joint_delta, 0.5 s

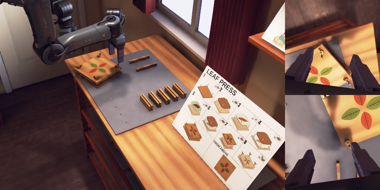R joints -4 -6 -13 99 -50 -98 53, 360 -73 150, 1 0 -100, -17 98 0, 70. L joints -25 18 -35 122 -29 -91 43, 175 83 150, 0 0 -100, 42 91 0, 70. Torso joints 765. Base. Camera -77 -1310 1024, 32 69 -65, 91 -42 1

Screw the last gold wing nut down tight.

R499500501501500498499500 L498503499502503500499500 B500500500
